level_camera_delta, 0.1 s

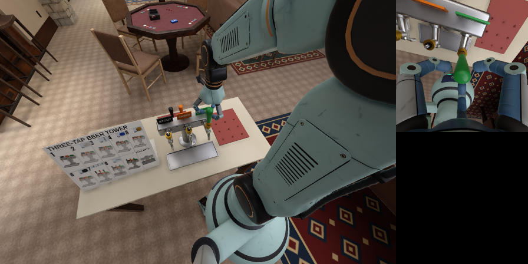R 51 447 376, -1 100 0, 100 1 4, 45, tips 0 -31 133, 26 15 132, -26 15 133. Base. Camera 788, 0 85 53, 100 0 0

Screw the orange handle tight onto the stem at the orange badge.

R500480501500500500502t500499500i501500500m499500500 B500500500
